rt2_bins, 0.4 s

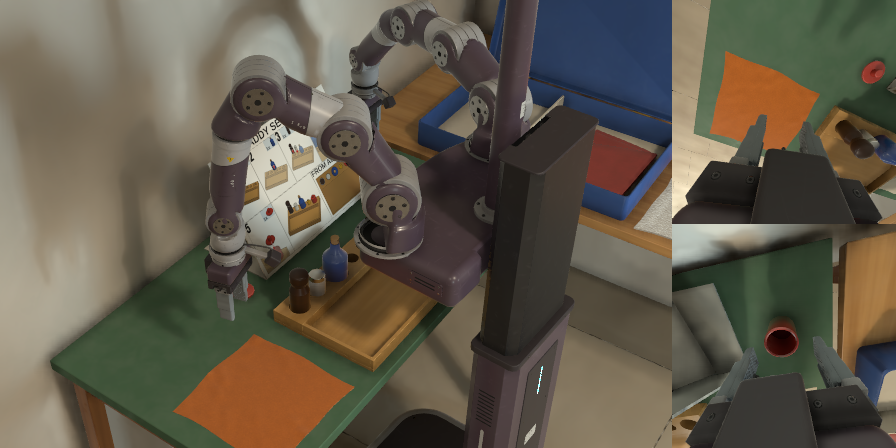R 543 -365 891, -1 0 -100, 5 -100 0, 80. L 289 387 982, 0 0 -100, 30 -95 0, 48. Base. Camera -749 1337 2293, 49 -61 -62, -78 -63 -1

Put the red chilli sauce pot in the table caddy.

0 129 129 124 128 128 128 38 127 128 128 128 128 128 124 128 128 128
